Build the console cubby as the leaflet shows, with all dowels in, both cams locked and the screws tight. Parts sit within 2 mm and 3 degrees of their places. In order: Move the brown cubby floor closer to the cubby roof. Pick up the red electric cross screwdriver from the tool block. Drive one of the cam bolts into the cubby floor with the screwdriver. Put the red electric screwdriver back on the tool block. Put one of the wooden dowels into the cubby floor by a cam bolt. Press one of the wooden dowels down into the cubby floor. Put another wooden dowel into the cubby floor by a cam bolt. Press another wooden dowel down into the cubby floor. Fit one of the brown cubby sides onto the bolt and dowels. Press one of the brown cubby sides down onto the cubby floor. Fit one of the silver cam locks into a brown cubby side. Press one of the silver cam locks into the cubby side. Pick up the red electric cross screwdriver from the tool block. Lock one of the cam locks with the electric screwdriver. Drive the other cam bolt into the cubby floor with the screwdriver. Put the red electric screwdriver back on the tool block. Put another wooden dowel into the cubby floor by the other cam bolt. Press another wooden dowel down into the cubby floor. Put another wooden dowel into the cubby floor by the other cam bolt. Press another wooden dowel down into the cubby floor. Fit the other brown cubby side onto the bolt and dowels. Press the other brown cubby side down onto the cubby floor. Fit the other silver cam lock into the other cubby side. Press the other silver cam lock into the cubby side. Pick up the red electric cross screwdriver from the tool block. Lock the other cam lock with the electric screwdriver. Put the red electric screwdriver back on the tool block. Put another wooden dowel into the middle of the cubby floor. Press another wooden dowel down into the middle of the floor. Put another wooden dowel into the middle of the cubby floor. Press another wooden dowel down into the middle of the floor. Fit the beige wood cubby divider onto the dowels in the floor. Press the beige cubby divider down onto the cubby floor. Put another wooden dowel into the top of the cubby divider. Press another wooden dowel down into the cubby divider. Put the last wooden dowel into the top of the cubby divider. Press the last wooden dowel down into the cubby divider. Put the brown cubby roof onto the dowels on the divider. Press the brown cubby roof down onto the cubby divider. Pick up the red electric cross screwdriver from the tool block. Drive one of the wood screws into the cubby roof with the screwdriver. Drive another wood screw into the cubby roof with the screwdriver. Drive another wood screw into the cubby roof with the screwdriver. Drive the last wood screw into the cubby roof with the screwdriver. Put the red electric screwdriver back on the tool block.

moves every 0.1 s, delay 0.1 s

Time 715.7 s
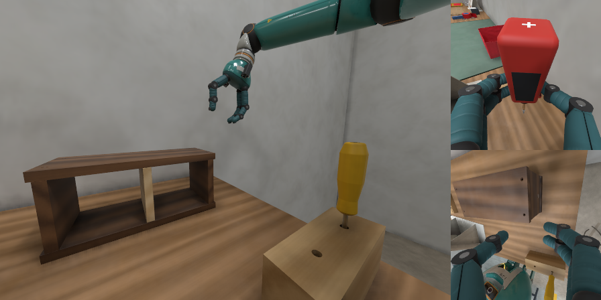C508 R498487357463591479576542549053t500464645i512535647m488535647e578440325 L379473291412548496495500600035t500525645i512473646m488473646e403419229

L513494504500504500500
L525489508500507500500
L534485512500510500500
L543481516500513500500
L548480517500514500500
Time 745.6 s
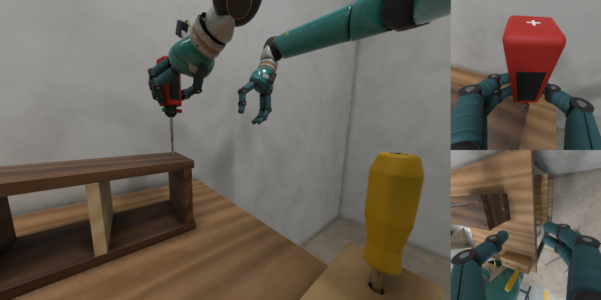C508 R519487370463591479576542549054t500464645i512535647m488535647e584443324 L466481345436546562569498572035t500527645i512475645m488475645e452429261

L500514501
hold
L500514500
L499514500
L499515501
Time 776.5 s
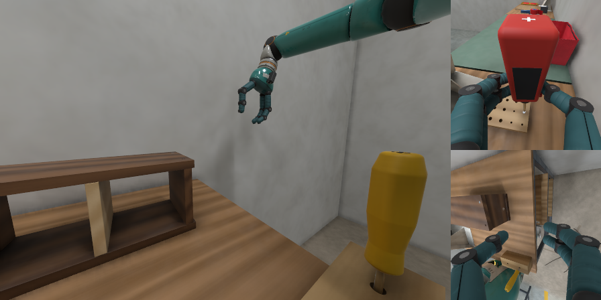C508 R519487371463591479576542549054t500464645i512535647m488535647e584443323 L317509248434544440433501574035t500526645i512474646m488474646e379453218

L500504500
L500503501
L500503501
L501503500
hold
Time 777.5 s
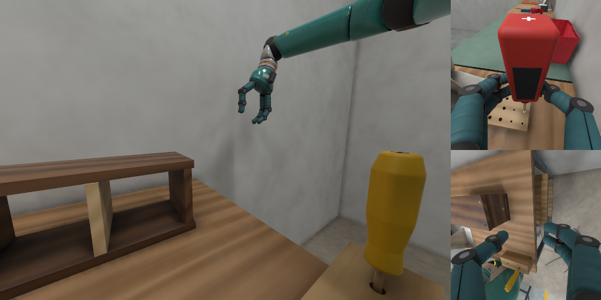C508 R519487371463591479576542549054t500464645i512535647m488535647e584443323 L317511248434545439433502574035t500526645i512474646m488474646e379454219

L499488499
L500484499
L502480499
L503479498
L505484495
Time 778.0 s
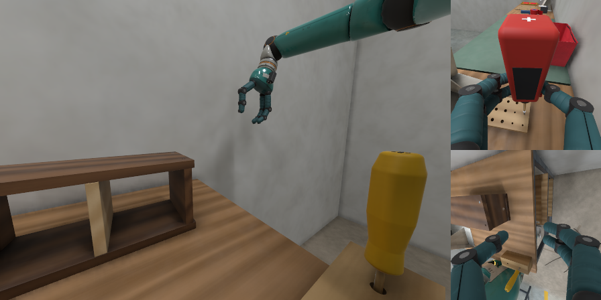C508 R519487370463591479576542549054t500464645i512535647m488535647e584443323 L317505248434545440433502574035t500526645i512474646m488474646e379451217

L506490494
L504495496
hold
hold
L499494504500501499500
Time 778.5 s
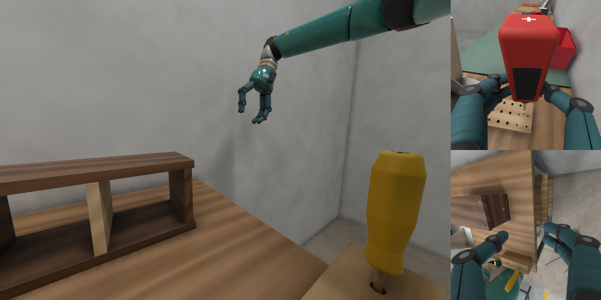C508 R519487371463591479576542549054t500464645i512535647m488535647e584443323 L319500246434545440433502574035t500526645i512474646m488474646e379448214

L498486509501503496500e504491501
L500475520501509491500t500466485m500531486e506484503
L505467531501514487500
L518464538502517485500
L530469540502520484500
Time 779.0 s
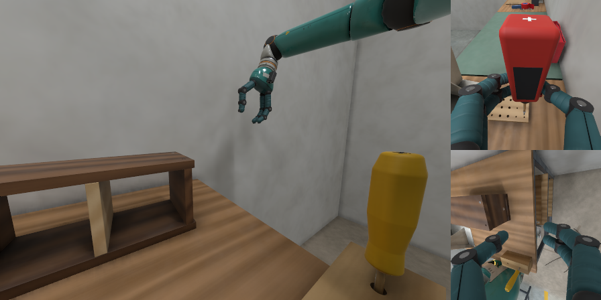C508 R519487370463591479576542549054t500464645i512535647m488535647e584443323 L319490254433554448443508582035t500527645i512474646m488475646e381442215

L539472539503521485500
L544476536503521486500
L547479534503522487500
L549482533503522488500
L551485531503523489500e507487499
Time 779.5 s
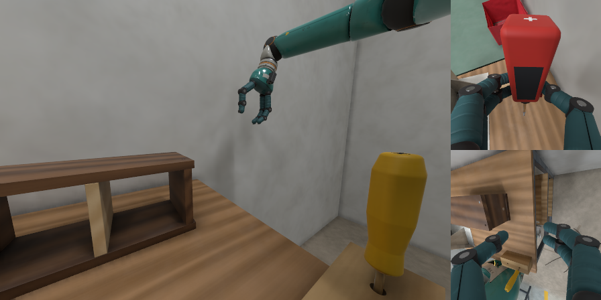C508 R519487370463591479576542549054t500464645i512535647m488535647e584443323 L341477276437574478483515597035t500527645i512474646m488475646e385433214

L552486530503523490500e507488499
L552486529504523491500e506490500
L553487530505524492500
L553490529505524494500
L554490528505524495500
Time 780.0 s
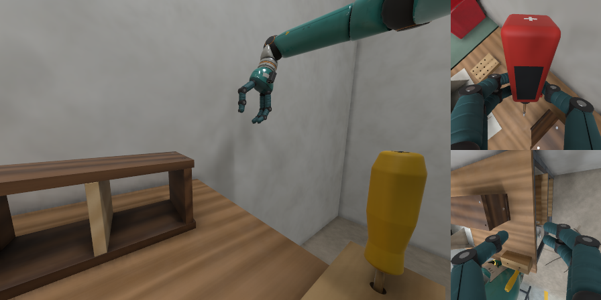C508 R519487371463591479576542549054t500464645i512535647m488535647e584443323 L369470293448585509529508595035t500527645i512474646m488475646e388427214

L554491527506525496500
L554491526507525496500e505495504
L554492526507524497500
L555492526508524499500
L555493525509524500500
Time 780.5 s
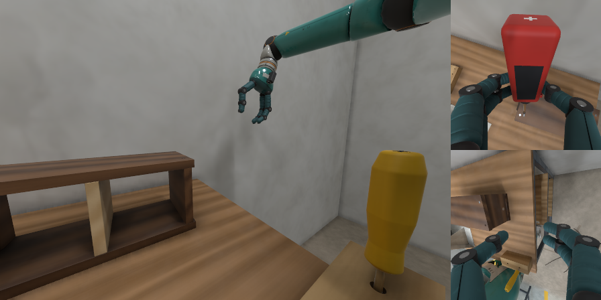C508 R519487371463591479576542549054t500464645i512535647m488535647e584443324 L400465308466586539569495572035t500527645i512474646m488475646e391425217

L555493524510524501500
L555493523510523502500e506499511
L556494522511523502500e508499513
L557494521512523503500e508501515
L557496520513522504500e508503516
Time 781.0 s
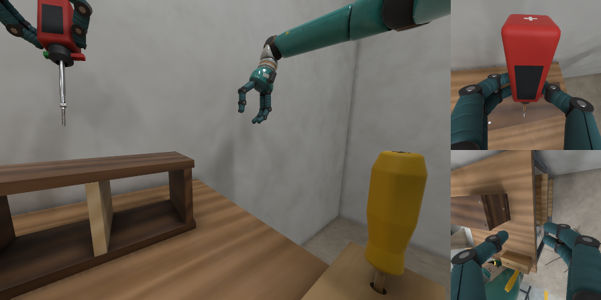C508 R519487371463591479576542549054t500464645i512535647m488535647e584443323 L431461322487575564594487533035t500527645i512474646m488475646e395425224

L558496517514521505500e509503517
L558499513515521505500e509504517
L559500506516520506500
L557504498515518506500
L543510490513515505500
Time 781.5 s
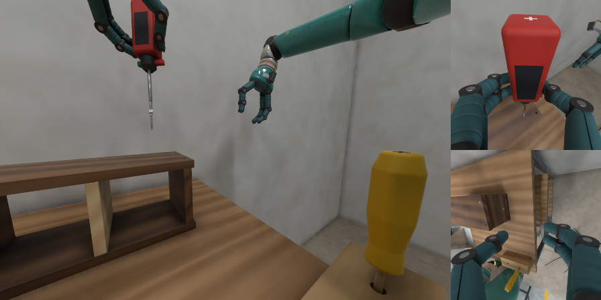C508 R519487371463591479576542549054t500464645i512535647m488535647e584443323 L464460330511556582599494491035t500527645i512474646m488475646e400426233

L526515487510510503500
L511517491505505501500
L502516497
L499510500
L500503500
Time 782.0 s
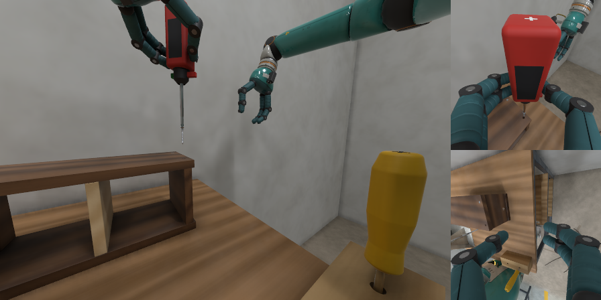C508 R519487371463591479576542549054t500464645i512535647m488535647e584443323 L478467326522544587597502474035t500527645i512474646m488475646e400433238

L500500499
hold
hold
hold
L498502501501500500500
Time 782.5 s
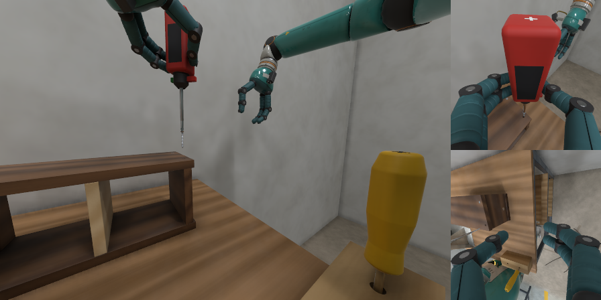C508 R519487371463591479576542549054t500464645i512535647m488535647e584443323 L478468326522544587597501474035t500527645i512474646m488475646e400433238

L497506501502500499500e497505500
L498508500
L499507500501500499500
L500507500
L500506500
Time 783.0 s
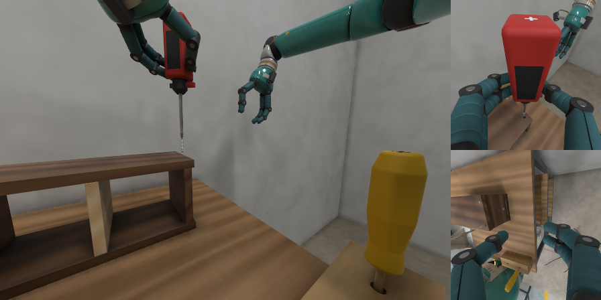C508 R519487371463591479576542549054t500464645i512535647m488535647e584443323 L477471326523542588597501474035t500527645i512474646m488475646e398436239

hold
hold
hold
L500501499
L500502499
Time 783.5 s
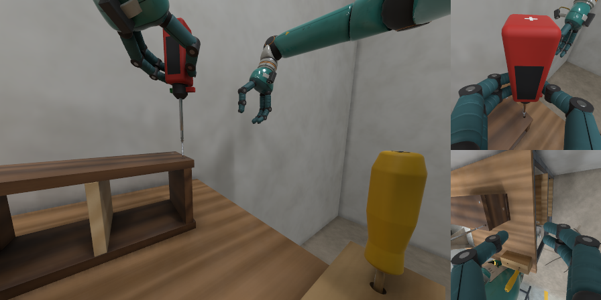C508 R519487371463591479576542549054t500464645i512535647m488535647e584443323 L477473326523542588597501474035t500527645i512474646m488475646e398437239

L500503499
L500503499
L500504499
L500504500
L500504500
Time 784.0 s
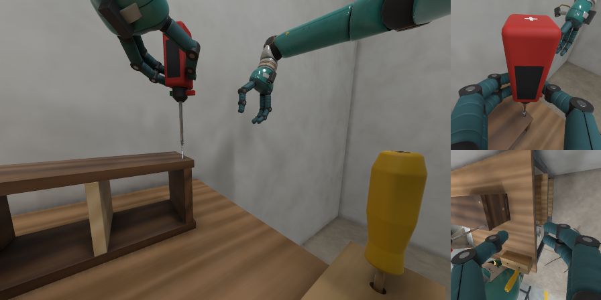C508 R519487371463591479576542549054t500464645i512535647m488535647e584443323 L477475326523542588597501475035t500527645i512474646m488475646e398439240

L500504500
hold
hold
hold
L501502499
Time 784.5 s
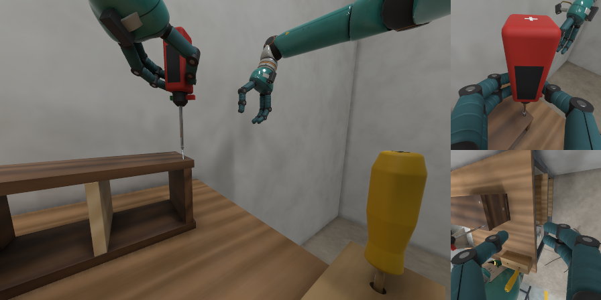C508 R519487371463591479576542549054t500464645i512535647m488535647e584443323 L477477326523542588597501474035t500527645i512474646m488475646e398440240

L501504499
L501505500
L500505500
L500505500
L500505500
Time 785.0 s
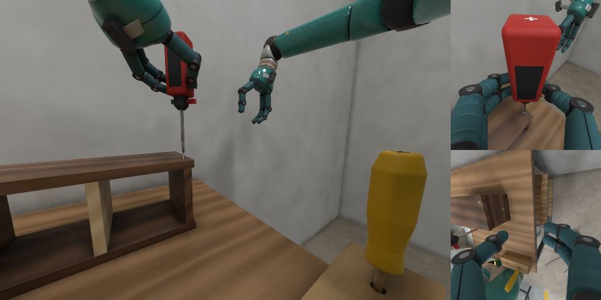C508 R519487371463591479576542549054t500464645i512535647m488535647e584443323 L477479326523542588597501474035t500527645i512474646m488475646e398442241

L500505500
L499506500
L499507500
hold
L500508500
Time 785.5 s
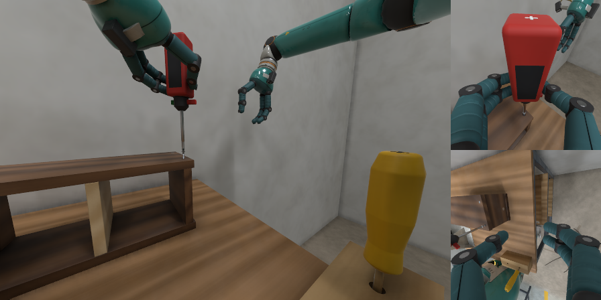C508 R519487371463591479576542549054t500464645i512535647m488535647e584443324 L477479326523541588597501474035t500527645i512475646m488475645e397442242

hold
L499508500
L499509500
Le500502501
L500510501
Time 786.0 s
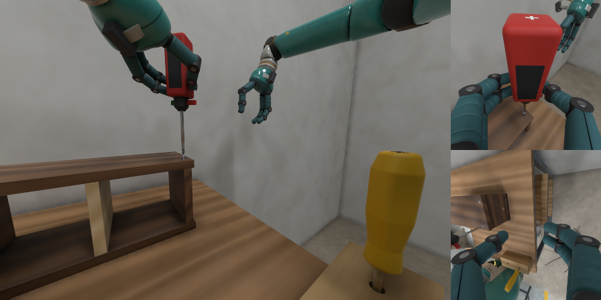C508 R519487371463591479576542549054t500464645i512535647m488535647e584443324 L477479326523541588597501475035t500527645i512475645m488475645e397443242

hold
L499510501
L499511500
L499511500
hold
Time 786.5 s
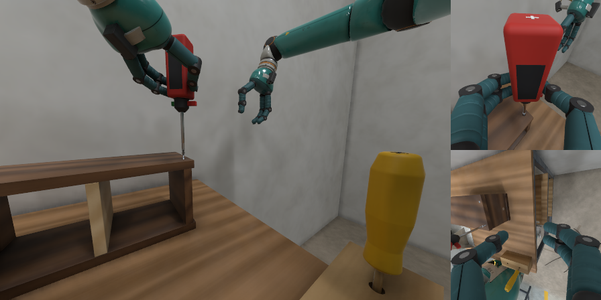C508 R519487370463591479576542549054t500464645i512535647m488535647e584443324 L477480326523540589597501475035t500528645i512475645m488476645e397443242

L499512501t500464484i500529488m500528488
L499512501
L499512501
L499513501t500462481i500527490m500527491
hold
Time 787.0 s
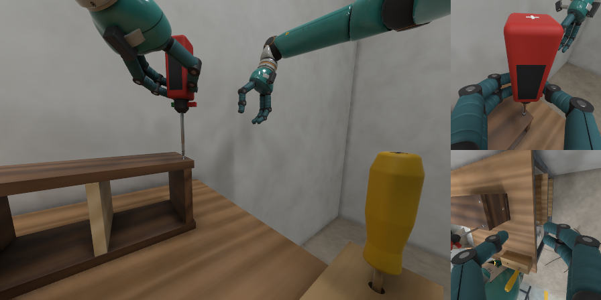C508 R519487370463591479576542549054t500464645i512535647m488535647e584443324 L477480326523540589597501475035t500528645i512475645m488476645e397444242

L499513500
L499514500
hold
L499514501
L500514501
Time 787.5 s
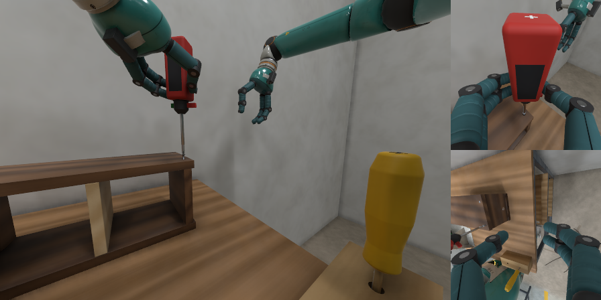C508 R519487370463591479576542549054t500464645i512535647m488535647e584443324 L477481326523540589597501475035t500527645i512475645m488475645e397444242

L500515501
hold
L499515501
hold
hold
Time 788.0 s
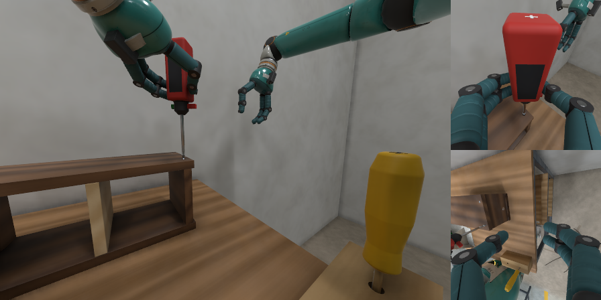C508 R519487370463591479576542549054t500464645i512535647m488535647e584443324 L477481326522540589597501475035t500527645i512474645m488475645e397445243

hold
hold
hold
hold
hold
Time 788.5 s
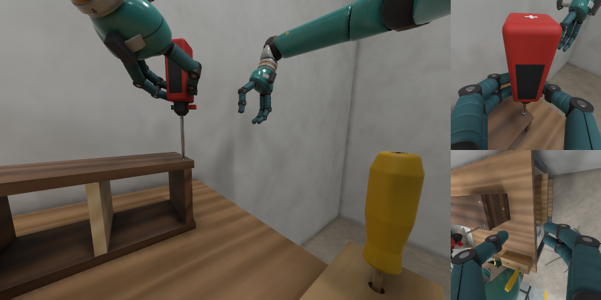C508 R519487370463591479576542549054t500464645i512535647m488535647e584443324 L477482326522540589597501475035t500527645i512474645m488475645e397445243

hold
hold
hold
hold
hold
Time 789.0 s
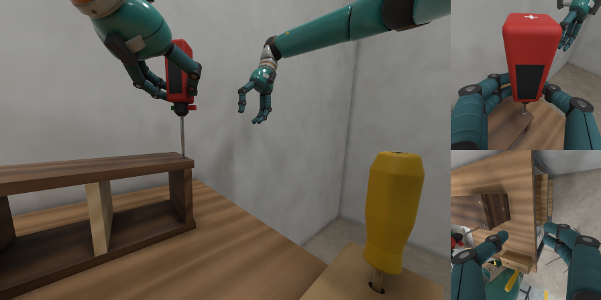C508 R519487370463591479576542549054t500464645i512535647m488535647e584443324 L477482326522540589597501475035t500527645i512474645m488475645e397445243

hold
L500513500
hold
L499513501
L499514501
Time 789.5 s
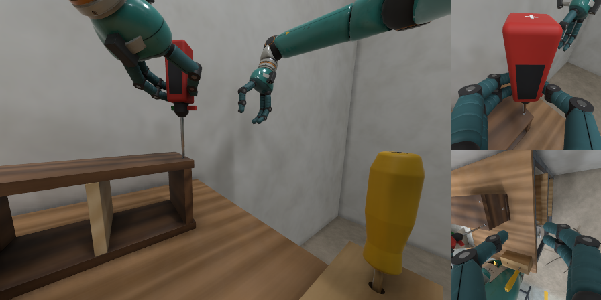C508 R519487370463591479576542549054t500464645i512535647m488535647e584443324 L477482326522540589597501475035t500527645i512474645m488475645e397445243

hold
L500515500
hold
L499515501
L499516501e500502501
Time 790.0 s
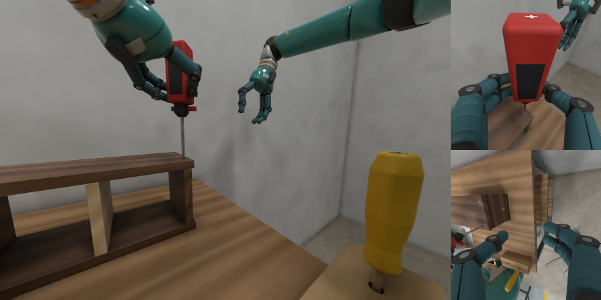C508 R519487370463591479576542549054t500464645i512535647m488535647e584443324 L477482326522540589597501475035t500527645i512474645m488475645e397446243

hold
L499517500
L499517501
L499517501
L500517501
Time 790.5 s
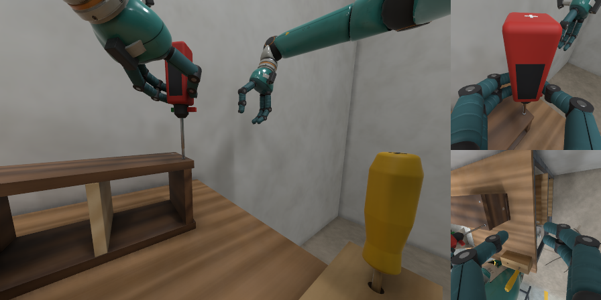C508 R519487370463591479576542549054t500464645i512535647m488535647e584443324 L477483326522539589597501476035t500527645i512474645m488475645e397445243

hold
L499517501
L499517501
L499517500
L499518500
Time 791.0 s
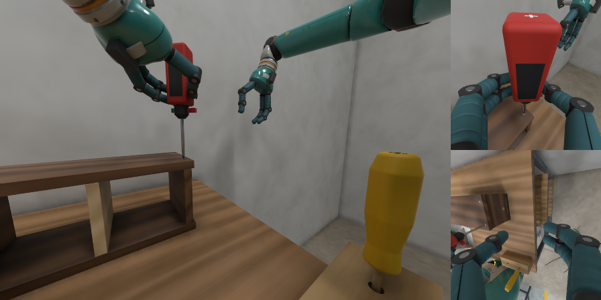C508 R519487370463591479576542549054t500464645i512535647m488535647e584443324 L477483326522539589597501476035t500527645i512474645m488475645e397446243

hold
hold
hold
L500518501
hold
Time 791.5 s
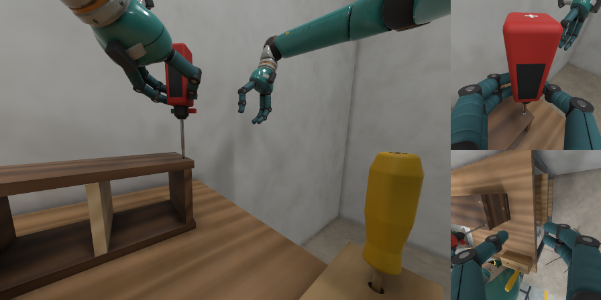C508 R519487370463591479576542549054t500464645i512535647m488535647e584443324 L477483326522539589597501476035t500527645i512474645m488476645e397446243

hold
hold
L499519501
hold
hold
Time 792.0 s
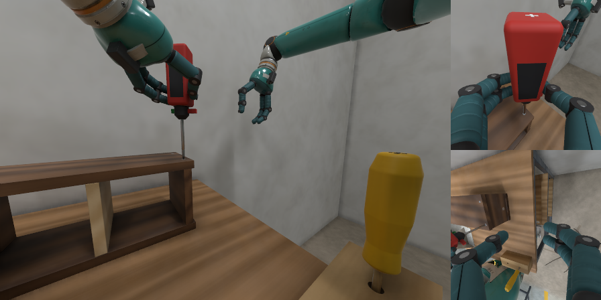C508 R519487370463591479576542549054t500464645i512535647m488535647e584443324 L477484326521539590597501476035t500527645i512474645m488476645e397446244

hold
hold
hold
L499518500
hold
hold
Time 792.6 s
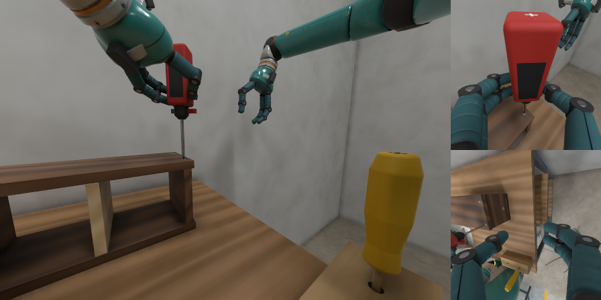C508 R519487370463591479576542549054t500464645i512535647m488535647e584443324 L477484326521539590597501476035t500527645i512474645m488476645e397446244

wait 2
L500513501
L500507500
L500500500
L500492501
L500484500499503501500
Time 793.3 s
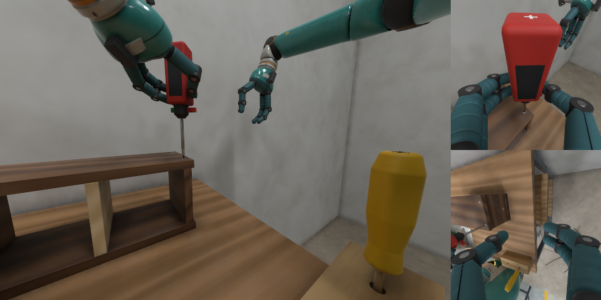C508 R519487371463591479576542549054t500464645i512535647m488535647e584443323 L477483326522542588597500476035t500527645i512474646m488475646e398444243

L501480497500506500500i500529489m500529488
L506486489499512500500e492486483
L510493481498518501500
L513500476499521501500
L514505475499520500500
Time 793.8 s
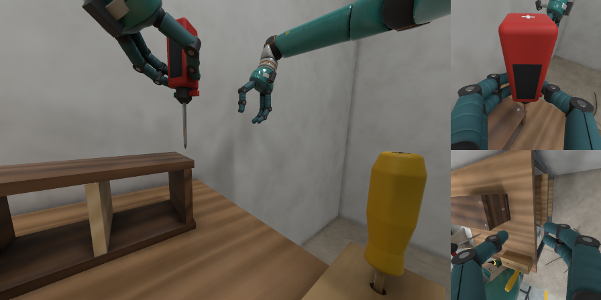C508 R519487370463590479576543549054t500464645i512535647m488535647e584443323 L481476320539544581590501456035t500526645i512473646m488474646e395438236

L510507481499515500500
L506504489500509500500
L504502495
Lt500464483i500530489m500530488
hold
